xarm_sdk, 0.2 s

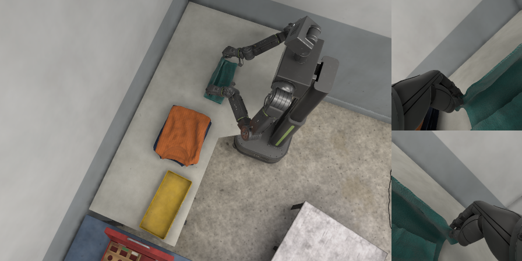R 470 -175 876, 36 -2 -93, 93 -4 36, 0, tips 12 29 104, 18 42 105, 3 40 106, -11 39 103, -24 40 91. L 473 96 878, 35 -1 -94, -94 3 -35, 0, tips 12 -34 104, 18 -43 106, 4 -43 106, -10 -38 103, -23 -39 92. Base. Camera 201 893 2825, 13 -25 -96, -93 -37 -3
right.set_servo_cartesian([470.2, -174.9, 876.2, 159.1, 0.1, 87.6])
right.set_gripper_position(0)
right.move_thumb(12.3, 29.3, 103.9)
right.move_index(18.3, 41.8, 105.4)
right.move_middle(3.2, 39.6, 106.3)
right.move_ring(-10.7, 38.5, 102.6)
right.move_little(-23.5, 40.1, 91.4)
left.set_servo_cartesian([473.0, 96.2, 878.5, -159.6, 0.0, -91.5])
left.set_gripper_position(0)
left.move_thumb(11.8, -33.5, 103.8)
left.move_index(17.7, -43.1, 105.6)
left.move_middle(4.0, -43.3, 105.7)
left.move_ring(-10.3, -38.3, 102.5)
left.move_little(-22.7, -39.3, 92.1)
base.move(0.0, 0.0, 0.0)

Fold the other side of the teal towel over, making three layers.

right.set_servo_cartesian([445.7, -174.7, 869.1, 154.6, 0.4, 89.5])
right.move_thumb(18.1, 67.8, 80.6)
right.move_index(14.5, 17.2, 90.9)
right.move_middle(4.9, 26.0, 97.9)
right.move_ring(-10.7, 39.3, 102.5)
right.move_little(-23.4, 40.1, 91.4)
left.set_servo_cartesian([448.1, 97.5, 871.5, -154.5, 0.1, -92.5])
left.move_thumb(19.1, -70.7, 78.9)
left.move_index(15.5, -20.1, 92.6)
left.move_middle(4.2, -29.8, 97.7)
left.move_ring(-10.3, -38.9, 102.5)
left.move_little(-22.6, -39.3, 92.1)
base.move(0.1, 0.0, 0.0)
